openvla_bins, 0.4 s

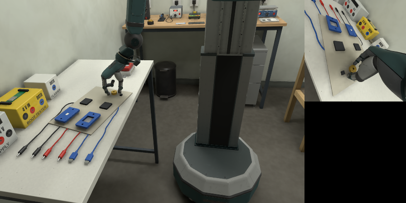R -168 -44 961, 7 84 53, -97 19 -17, 19, tips 15 24 125, 15 72 126, 6 43 74. Base. Camera 1334, -7 -84 -53

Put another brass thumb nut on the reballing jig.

128 128 128 128 128 128 0 128 131 128 129 122 127 128 128 128 128 128 128
